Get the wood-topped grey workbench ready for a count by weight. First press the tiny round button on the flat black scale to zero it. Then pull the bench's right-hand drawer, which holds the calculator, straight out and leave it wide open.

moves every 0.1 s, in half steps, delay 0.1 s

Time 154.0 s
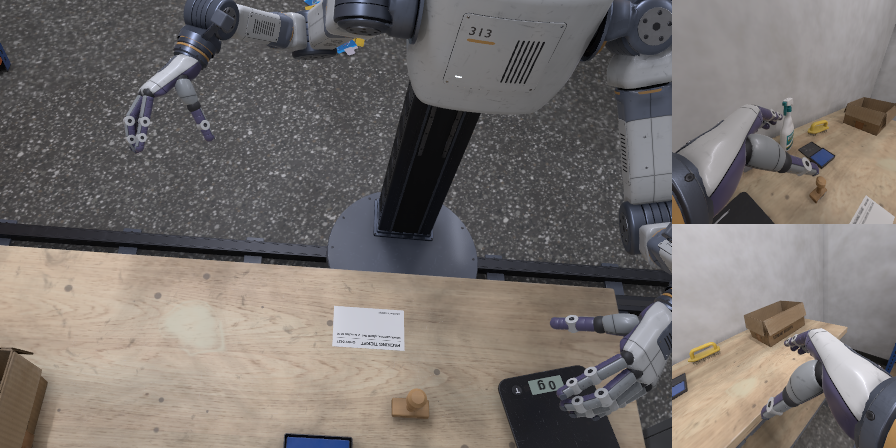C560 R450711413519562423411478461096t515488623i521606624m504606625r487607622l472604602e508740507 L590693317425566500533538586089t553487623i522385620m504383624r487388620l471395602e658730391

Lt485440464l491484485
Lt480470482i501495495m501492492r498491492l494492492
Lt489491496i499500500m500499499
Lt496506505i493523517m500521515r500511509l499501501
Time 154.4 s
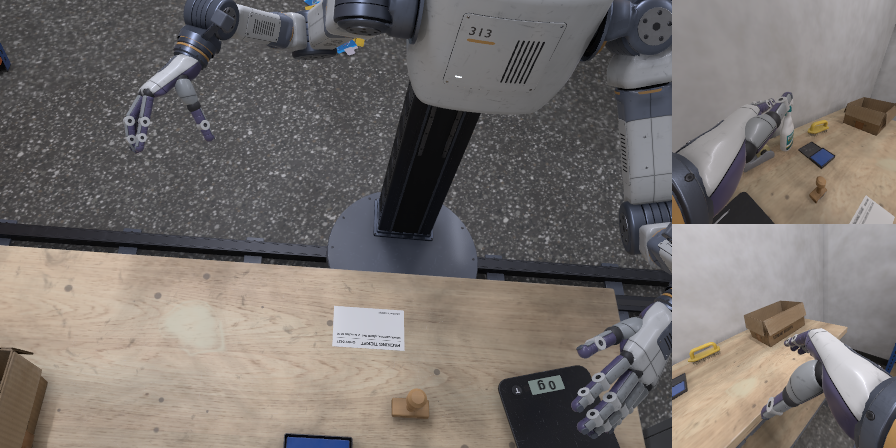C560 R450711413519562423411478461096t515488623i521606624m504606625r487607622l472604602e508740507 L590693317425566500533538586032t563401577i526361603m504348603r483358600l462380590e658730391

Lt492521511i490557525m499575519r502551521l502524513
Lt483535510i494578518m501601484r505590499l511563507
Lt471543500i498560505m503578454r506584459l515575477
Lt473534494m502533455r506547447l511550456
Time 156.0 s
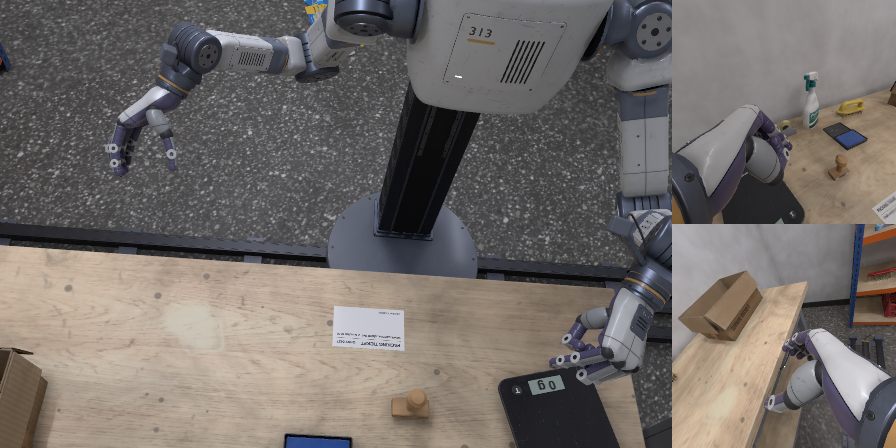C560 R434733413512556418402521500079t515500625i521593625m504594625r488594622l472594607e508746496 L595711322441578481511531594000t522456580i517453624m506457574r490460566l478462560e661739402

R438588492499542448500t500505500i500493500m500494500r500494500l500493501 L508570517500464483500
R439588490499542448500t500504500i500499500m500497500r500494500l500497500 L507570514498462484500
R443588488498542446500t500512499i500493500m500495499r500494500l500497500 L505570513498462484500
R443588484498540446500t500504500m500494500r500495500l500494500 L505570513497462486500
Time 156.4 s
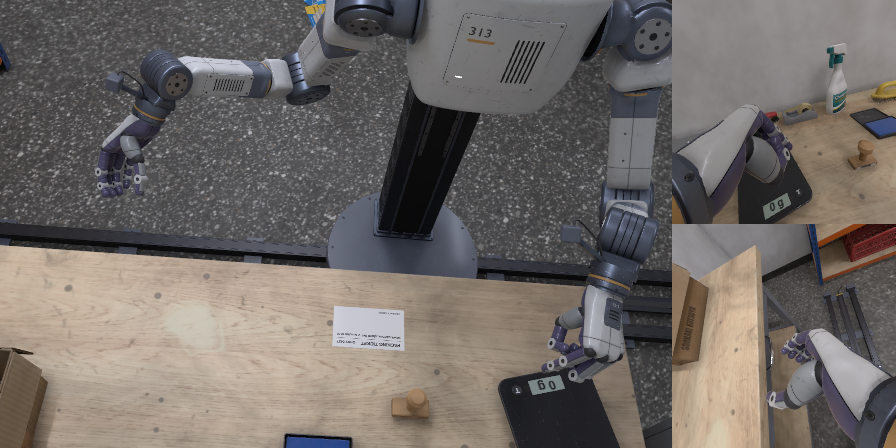C560 R421751411507551414420555526065t515507625i521587625m504587625r488587622l472586609e503750484 L597725324456584468491531595000t522456580i517452624m506457574r490460566l478462560e657746412

R445590482496540445500t500502500i500497500m500498500r500496500l500497500 L504570512495462487500e479522542
R449588475495538446500t501514499i500492500m500494500r500494500l500496500 L502566508495464487500e489514531
R452588470494538445500t500505500i500494500m500494500l500494500 L502558504493468488500e492508519
R460580463494534448500t500505500i500496500m500497500r500496500l500496500 L501546503496476492500e492506512
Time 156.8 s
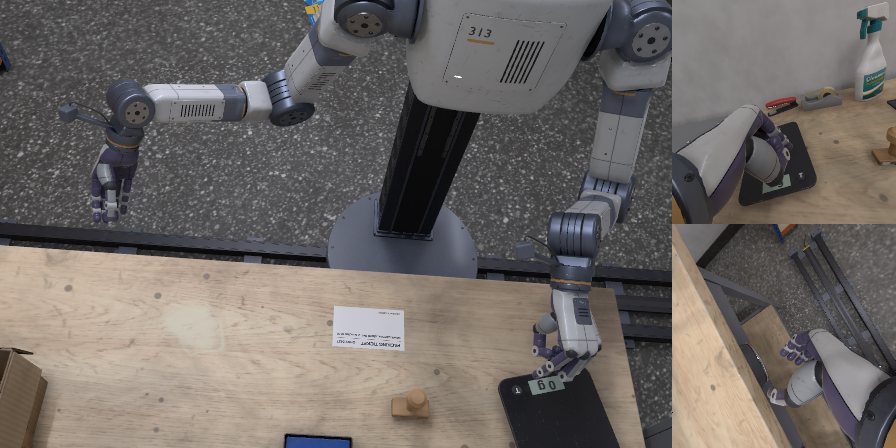C560 R410768408502546411456580540051t515515624i521581625m504582625r488580622l472581609e495750471 L598739326473586457470535589000t522456580i517452624m506457574r490460566l478462560e653751420

R470570463494530455500t501520495i500487498m500492499r500494500l500495500 L499534502496482495500e498502503
R481554463496524463500t500502500i500495500m500495500 L499522502498488496500
R491538470496518473500
R497522479500510483500t500499501i500499500
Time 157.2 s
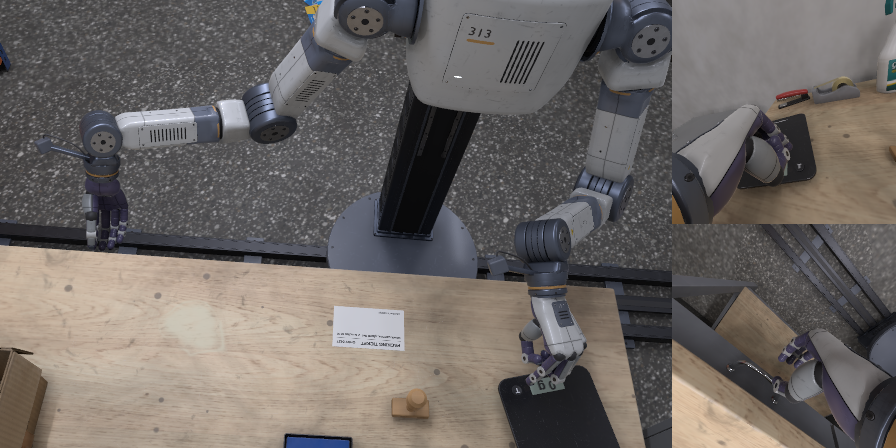C560 R403783400497541409493591541025t516531622i521569625m504574625r488573622l472575609e486748458 L599746327483586451459539582000t522456580i517452624m506457574r490460566l478462560e652752422

Rt499496500i500501500m500498500
Rt500497500
hold
hold
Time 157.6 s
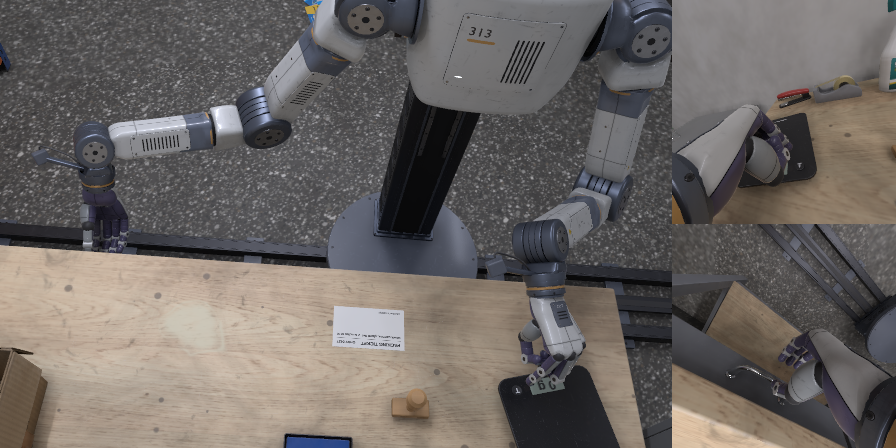C560 R403785398496541409502591541032t515524624i521571625m504572625r488572622l472574609e484746455 L599746327484586451459539582000t522456580i517452624m506457574r490460566l478462560e652752422

L497522498
L494542498
L494548501e506504516
L497540501
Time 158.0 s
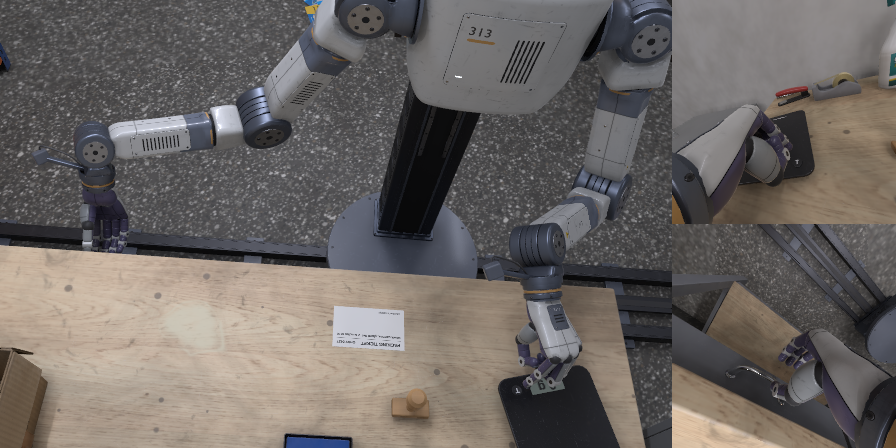C560 R403785398496541409502591541034t515522624i521571625m504571625r488572622l472574609e484746455 L598750326484586451459539582000t522456580i517452624m506457574r490460566l478462560e652752424

L500532500
L500526500
L500520500
L500518500
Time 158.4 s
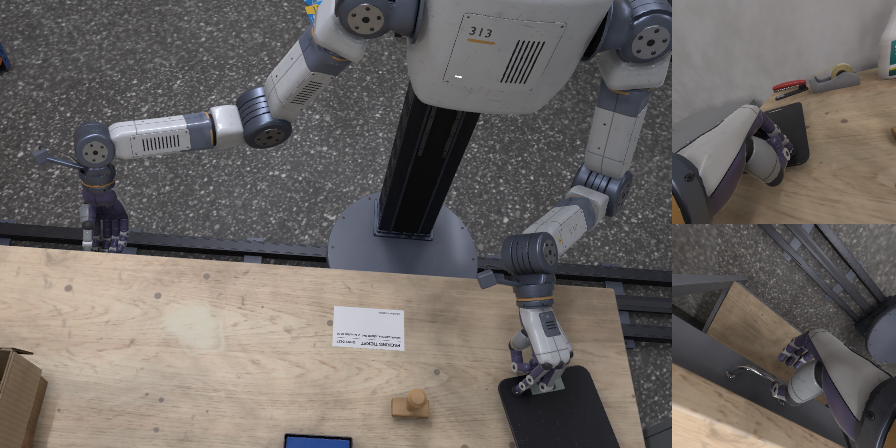C560 R403785398496541409502591541034t515522624i521571625m504571625r488572622l472574609e484746455 L598757327484586451459539582000t522456580i517452624m506457574r490460566l478462560e653753426

L500512500i500501500
hold
Li499500500
hold
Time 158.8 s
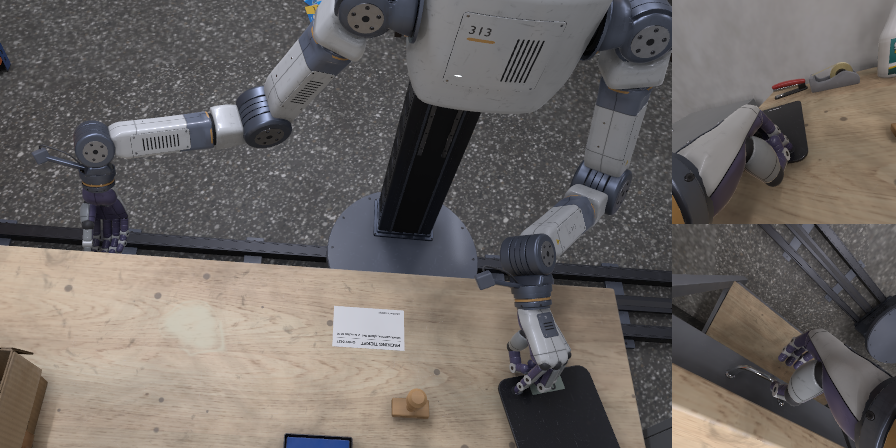C560 R403785398496541409502591541034t515522624i521571625m504571625r488572622l472574609e484746455 L598758327484585450459540582000t522456580i517452624m506457574r490460566l478462560e653753427

hold
R500510476t500503500i500499500r500498500l500498500 L502478504
R498520453t501513498i500494499m500497500r500496500l500496500 L506446509e501496484
R500524440t500505499i500498500m500499500 L509412523e503494481
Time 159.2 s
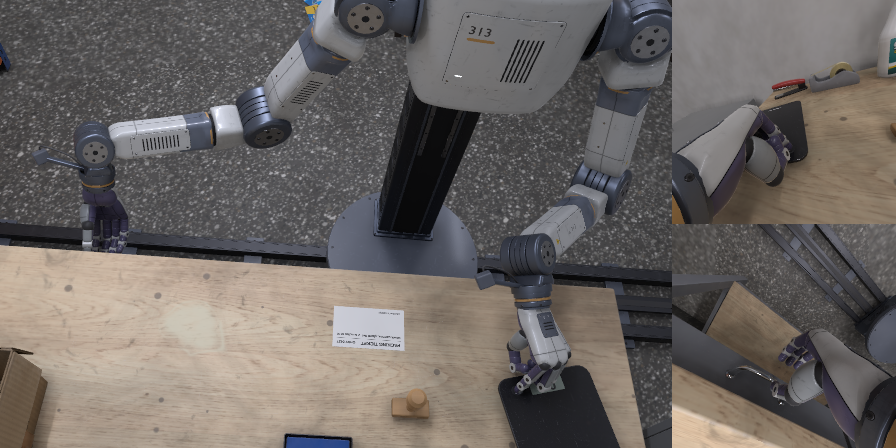C560 R403786397496541409502591541033t515523624i521571625m504571625r488572622l472574609e484746454 L598757327484586451459540582000t522456580i517452625m506457574r490460566l478462560e653753427

R498524446500502500500t501517496i500491498m500495499r500496500l501496500 L514402541e504494486
R500518457t499498501i500501500m500499500 L518406563e506498499
R500514468t501510498i500494499m500496499r500496500l500496500 L524416576e509500508
Rt502520492i499490497m500494498 L523436573e508502513
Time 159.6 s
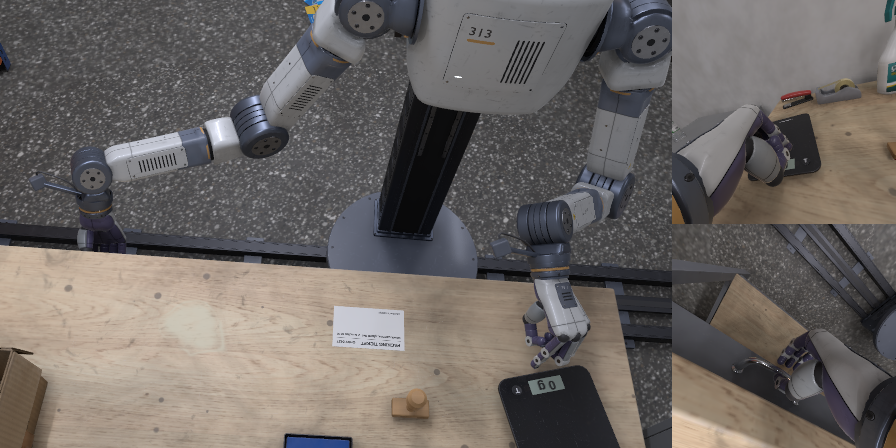C560 R402790386496541409502591541016t516535622i521564624m504568624r488567622l473569609e482745448 L600740334484586451459540582000t522456580i517452625m506457574r490460566l478462560e653752424

R499502494t505535482i499480493m500489497r500497500l500497500 L519456561e508504513
R500502500t504530483i499484494m500491497r500498500l500498500 L512478537
Rt504527485i500488496m500492498r500496500l500496500
Ri500487495m500495499r500496500l500496500
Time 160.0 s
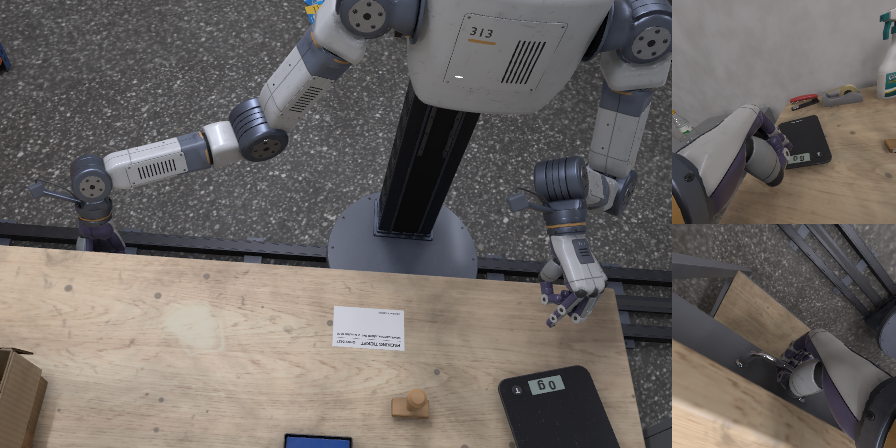C560 R402790382496540409501592540000t517547618i520554621m504558622r488563622l472565609e482744446 L605730346484586451459540582000t522456580i517452625m506457574r490460566l478462560e655753427

Rt504524486m500496500r500495500l500496500
Rt505526484i499485493m500496499r500496500l500496500 L499498502
Rt505528484i499484493m500495499r500496500l501498499
Rt505528483l501497499
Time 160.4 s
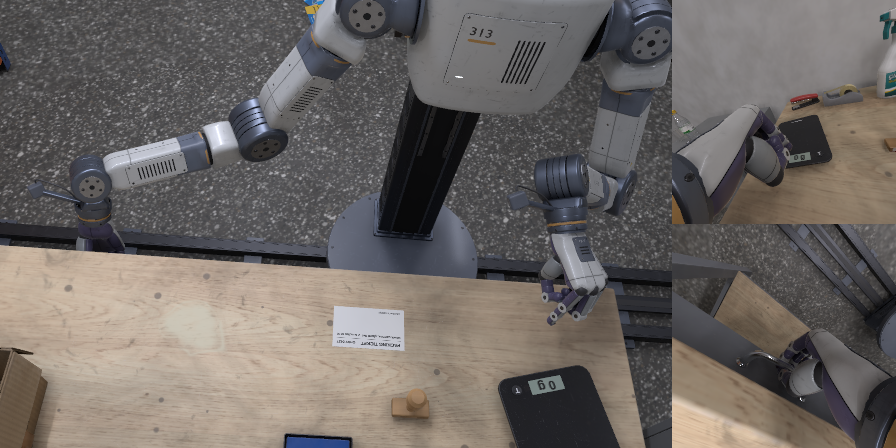C560 R402790382495540409501591540000t515547619i521554622m504554621r488558622l472561609e482744446 L605730347484586451459539582000t522456580i517452625m506457574r490460566l478462560e655753426

Rt505529483i496484493r500498500
Rt505529482m501496499r500498500l500499500
Rt505530482m501496499r500498500l500499500
Rt505531481i492486493r500498500
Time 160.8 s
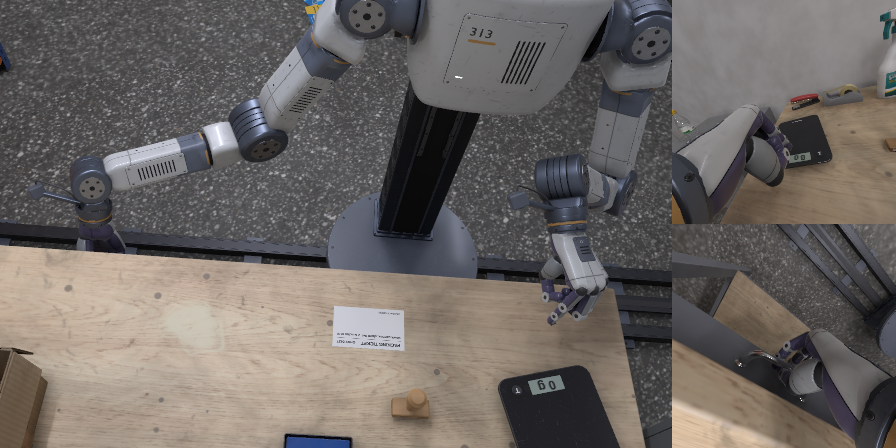C560 R402791382496541409502591541000t517548620i528551622m504550622r488554622l473561609e482744445 L605730347484586451459539582000t522456580i517452625m506457574r490460566l478462560e655753426

Ri492484493m500496498r500498500
Ri494483492r501494497l501498500
Rt506530481i497480491m500495498r501493497 L496498502
Rt507531480i499479489
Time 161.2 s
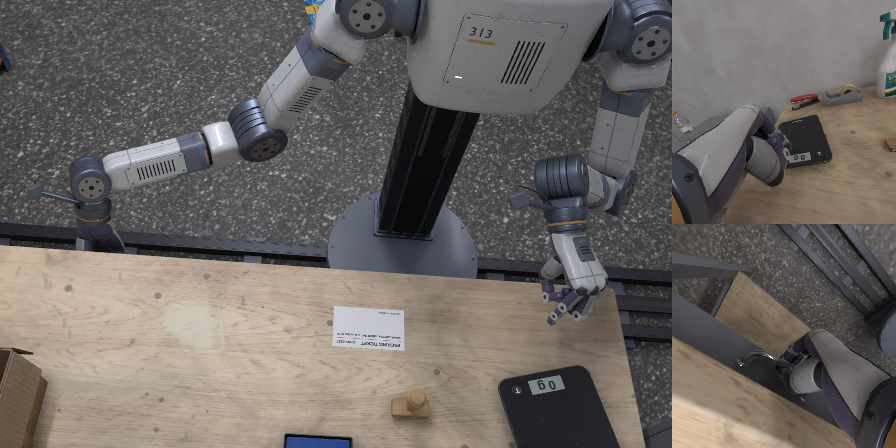C560 R402791382496540409501591540000t514548620i520553624m504550622r488553622l472561609e482744445 L605730346484586451459539582000t522456580i517452625m506457574r490460566l478462560e655753426

Rr500495498l501497499
Rm501495497
Rt507532480
Rr501495498
R502506518m500495497
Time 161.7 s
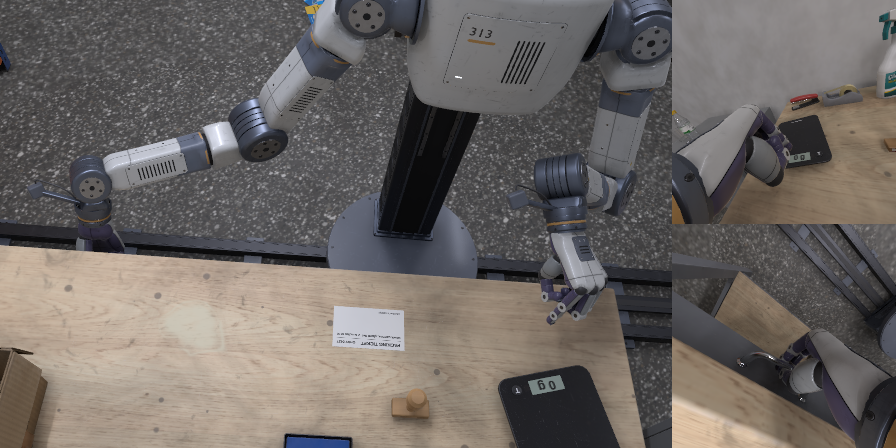C560 R402791382495541409501591540000t514548620i521553624m505550622r487552621l472561609e482744446 L604730347484586451459539582000t522456580i517452625m506457574r490460566l478462560e655753426

R502506533
R504506555i498479489l500498500
R505506583i499480490r501494497
R506506610t507533479
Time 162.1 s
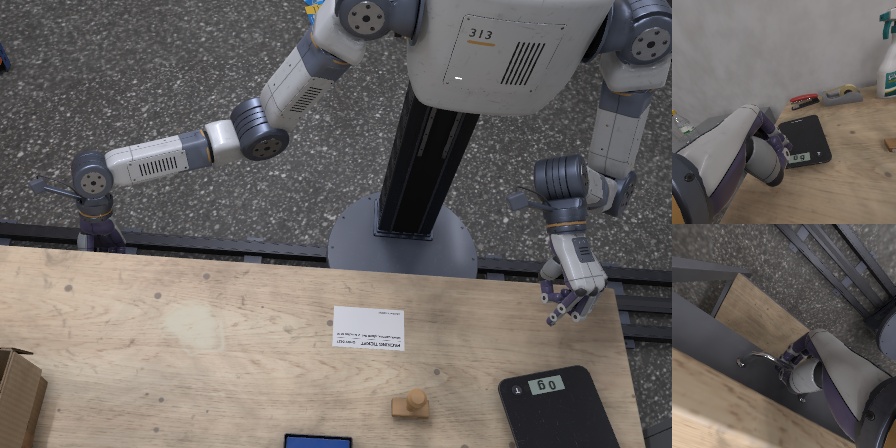C560 R402791386495540409501591540000t514548621i522552624m505550622r487552622l472561609e483745447 L604730346484586451459539582000t522456580i517452625m506457574r490460566l478462560e655753426

R506506624l501497499
R505508629i499479489l501496499
R507508630m500494497r501495498
R506506631l501497499
